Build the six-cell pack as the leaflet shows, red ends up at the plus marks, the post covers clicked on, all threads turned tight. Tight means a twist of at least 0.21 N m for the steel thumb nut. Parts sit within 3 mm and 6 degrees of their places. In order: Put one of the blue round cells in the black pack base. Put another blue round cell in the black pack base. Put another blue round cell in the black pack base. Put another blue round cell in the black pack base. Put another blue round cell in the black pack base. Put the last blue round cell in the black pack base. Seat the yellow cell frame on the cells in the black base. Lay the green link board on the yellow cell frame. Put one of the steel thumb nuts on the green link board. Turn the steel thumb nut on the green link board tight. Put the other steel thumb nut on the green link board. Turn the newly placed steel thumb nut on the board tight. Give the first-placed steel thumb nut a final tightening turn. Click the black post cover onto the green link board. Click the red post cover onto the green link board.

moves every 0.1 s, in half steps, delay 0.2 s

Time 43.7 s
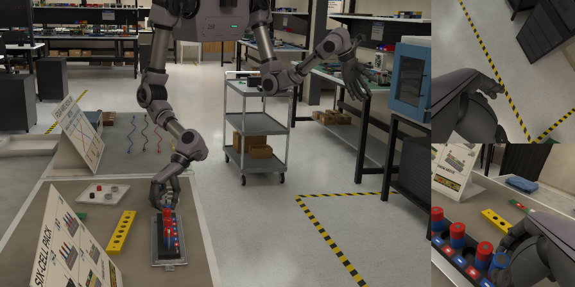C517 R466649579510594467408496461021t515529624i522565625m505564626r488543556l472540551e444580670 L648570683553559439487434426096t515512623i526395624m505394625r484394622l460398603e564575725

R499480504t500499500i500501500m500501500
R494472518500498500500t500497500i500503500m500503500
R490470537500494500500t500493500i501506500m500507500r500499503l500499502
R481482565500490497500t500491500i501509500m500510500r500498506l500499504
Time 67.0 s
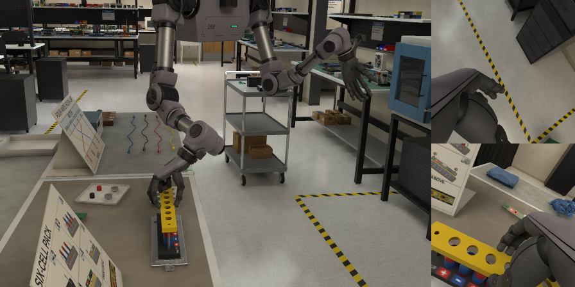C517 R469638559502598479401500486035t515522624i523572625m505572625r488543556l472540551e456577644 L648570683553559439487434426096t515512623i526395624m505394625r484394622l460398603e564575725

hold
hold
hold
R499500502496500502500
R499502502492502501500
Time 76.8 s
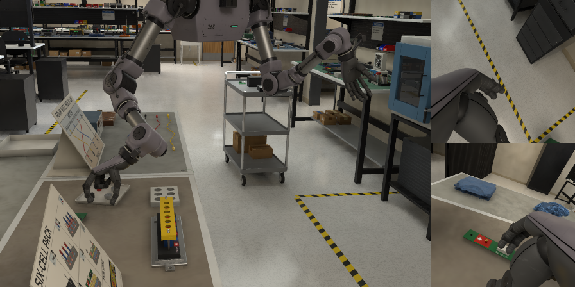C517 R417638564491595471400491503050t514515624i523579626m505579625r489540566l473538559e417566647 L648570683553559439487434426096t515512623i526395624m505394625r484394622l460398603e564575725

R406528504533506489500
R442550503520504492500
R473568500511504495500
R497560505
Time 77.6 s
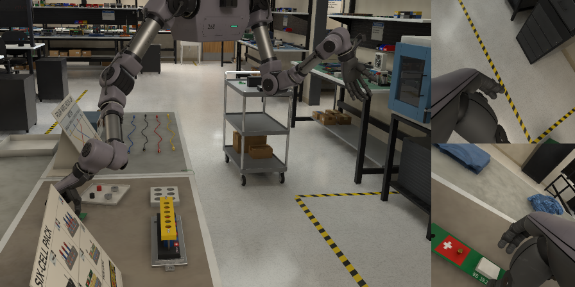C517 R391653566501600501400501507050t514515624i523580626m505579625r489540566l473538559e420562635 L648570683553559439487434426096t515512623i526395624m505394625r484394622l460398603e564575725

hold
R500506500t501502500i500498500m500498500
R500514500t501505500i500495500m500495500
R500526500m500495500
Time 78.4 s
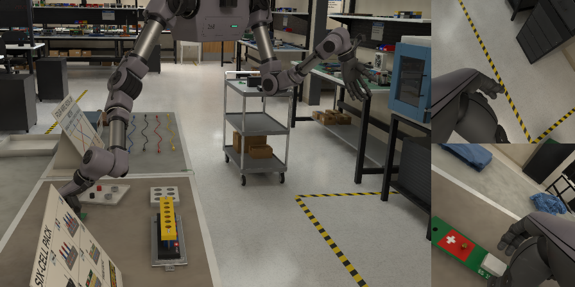C517 R391659566500600500400500507041t515519624i523575626m505575625r489540566l473538559e428565632 L648570683553559439487434426096t515512623i526395624m505394625r484394622l460398603e564575725

Rt500498500i500500501m500500501r500500501
Rt500499500
Ri500501500
Rt500501501i500497500m500498500
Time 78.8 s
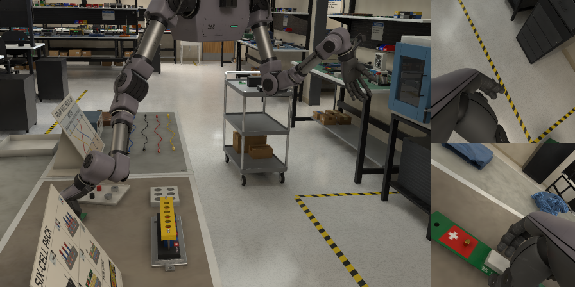C517 R391661566500600500400500506036t515522624i523573625m505573625r489540566l473538560e432565630 L648570683553559439487434426096t515512623i526395624m505394625r484394622l460398603e564575725

R500500500t500504500i499493499m500494499
Rt500508500i499490499m500491499
Rt500510500i499489500m500489500
Rt500511500i500496500m500493500
Rt500504500i500496500m500496500
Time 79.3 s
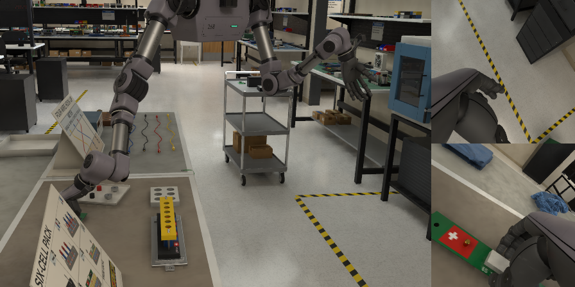C517 R391661566500600500400500506028t515524624i522567625m505568625r489540566l473538560e432565630 L648570683553559439487434426096t515512623i526395624m505394625r484394622l460398603e564575725

Rt500504499i500497499m500498499r500500499l500500499
Rt501511496i499493498m500495497r500500497l500500498
Rt502519494i499490497m500491496l500500497
Rt502519493m500491496r500500497
R500498500t502520493i499488496m500490496r500500497l500500498
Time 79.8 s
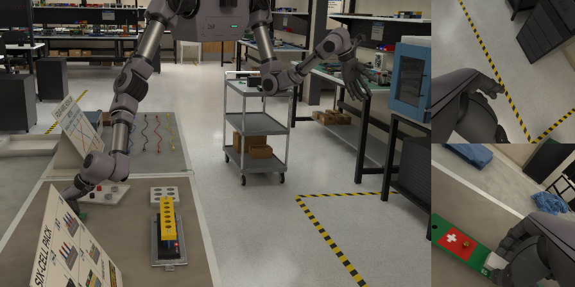C517 R391661566500600500400500507018t515529625i522562626m505563625r489540565l473538559e432565630 L648570683553559439487434426096t515512623i526395624m505394625r484394622l460398603e564575725

R500486500r500500497l500500498
R504472498t502519494r500500497l500500498
R527460497500498500500r500500497l500500498
R556452494500496500500
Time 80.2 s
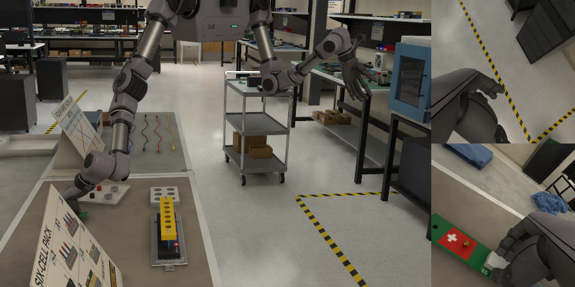C517 R392660566500600500400500506017t515530624i522562625m505562625r489540561l473538556e430565631 L649570683553559439487434426096t515512623i526395624m505394625r484394622l460398603e564575725

R583458493500494500500r500501497l500501498
R600468491501492498500
R609476489501492498500
R610474488501492498500r500501499l500501498
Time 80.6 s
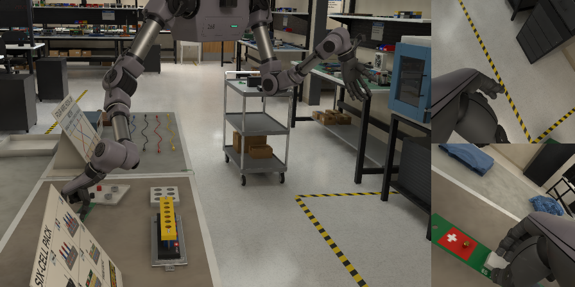C517 R402651565499600500400499504017t515530624i522562625m505562625r488540558l473538554e422564637 L648570683553559439487434426096t515512623i526395624m505394625r484394622l460398603e564575725

R609474489501492498500
R609474489500492500500
R609474489500492500500
R607474491500492500500
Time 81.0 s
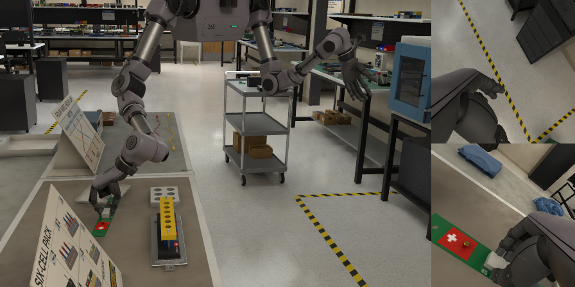C517 R426645563500600500400500498017t515530624i522562625m505562625r488542556l472539552e430568638 L648570683553559439487434426096t515512623i526395624m505394625r484394622l460398603e564575725

R606474490500492500500
R606476490501492498500
R601476489501492498500
R585482492500492500500
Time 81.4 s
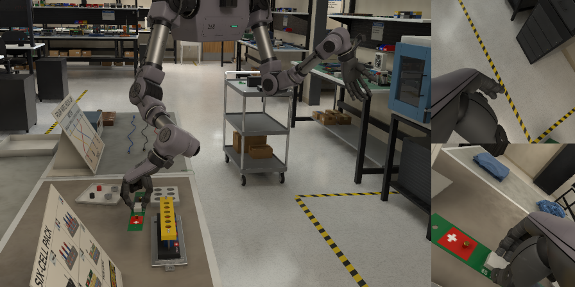C517 R449639560500600500400500492017t515530624i522562625m505562625r488542556l472539551e445573637 L648570683553559439487434426096t515512623i526395624m505394625r484394622l460398603e564575725

R555496495
R526510499
R507510500
hold
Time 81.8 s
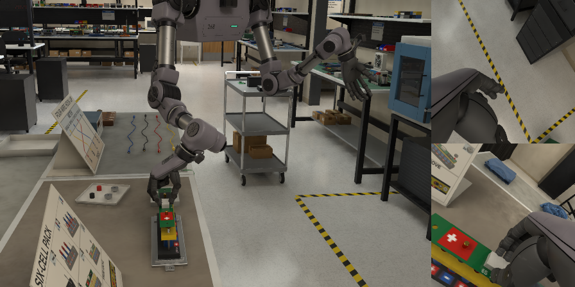C517 R468636559500600500401500487017t515530624i522562625m505562625r488542556l472539551e460574636 L649570683553558439487434426096t515512623i526395624m505394625r484394622l460398603e564575725

hold
R497506498499500502500
R495510497496500502500
R497510498
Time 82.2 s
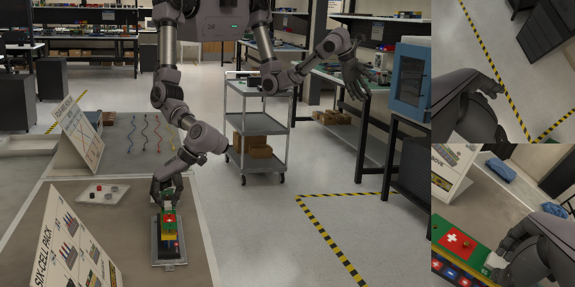C517 R469637559500600500401500487017t515530624i522562625m505562625r488542556l472539551e461574636 L648570683553559439487434426096t515512623i526395624m505394625r484394622l460398603e564575725

hold
R500504500
R500504500
R500508500
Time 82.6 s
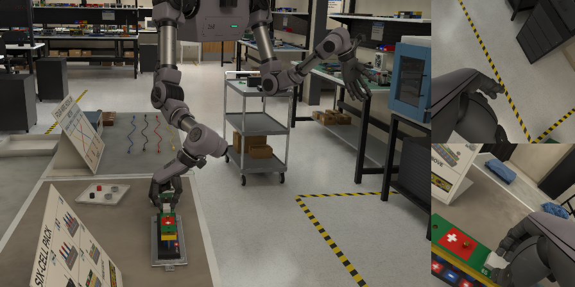C517 R468639558499600499401499487017t515530624i522562625m505562625r488542556l472539551e462574636 L648570683553559439487434426096t515512623i526395624m505394625r484394622l460398603e564575725

R500508500
hold
hold
hold
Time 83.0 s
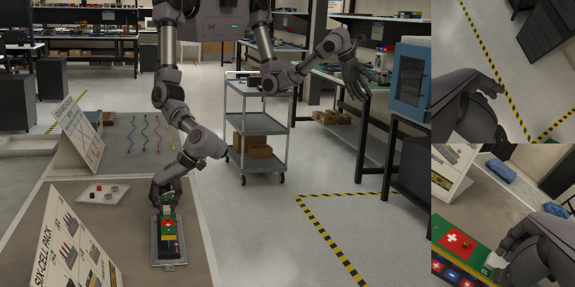C517 R468640558499600499401499487017t515530624i522562625m505562625r488542556l472539551e462574636 L648570683553559439487434426096t515512623i526395624m505394625r484394622l460398603e564575725

R500506500
R500510500
hold
hold
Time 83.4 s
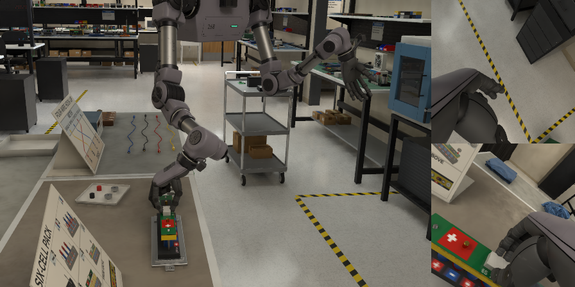C517 R468641558499600499401499487017t515530624i522562625m505562625r488542556l472539551e462574636 L648570683553559439487434426096t515512623i526395624m505394625r484394622l460398603e564575725

R500502500
hold
Rt502515496i499491498m500493498r500501500l500501500
Rt501505499i500497499m500498499
R502500501t500499500i500501500m500501500r500499500l500499500
R502500501r500499500l500499500
R500498500i500501500m500501500
R500488500t500499500i500501500
R498478503t500497500i500503500m500503500
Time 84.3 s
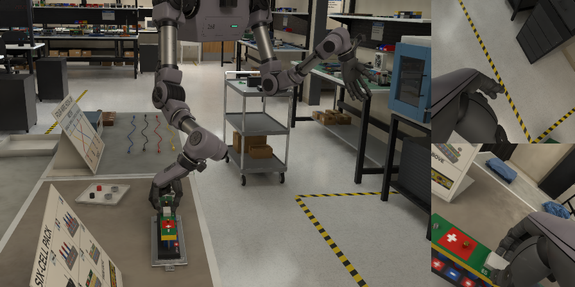C517 R468641558499600499401499487020t515528624i522563626m505563625r488542556l472539551e463574636 L648570683553559439487434426096t515512623i526395624m505394625r484394622l460398603e564575725

R482474522500494500500t500494500i501507500m500506500r500499503l500499502
R463478542502486501500t500491500i501510500m500510500r500499505l500499505
R445488564502480501500t500491500i501510500m500510500r500499505l500499506
R438496573501476498500t500495500r500499506l500499505
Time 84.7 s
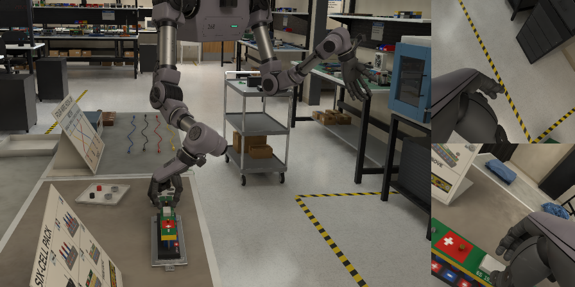C517 R467637560499600498401499485026t515525624i522567626m505567625r488541557l473539552e459575638 L649570682553558439487434426096t515512623i526395624m505394625r484394622l460398603e564575725

R435500581501476498500r500500505l500500503
R433500580500476500500r500500504l500500502
R433502580500474500500
R433502580503474500500
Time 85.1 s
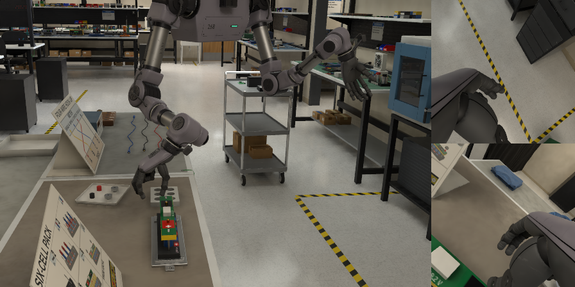C517 R454636575500600499405499469044t515518624i523576626m505576625r489540564l473537558e437576654 L648570683553559439487434426096t515512623i526395624m505394625r484394622l460398603e564575725

R433500580503476500500
R433500580500476500500
R433500580500474500500
R435502581501474498500
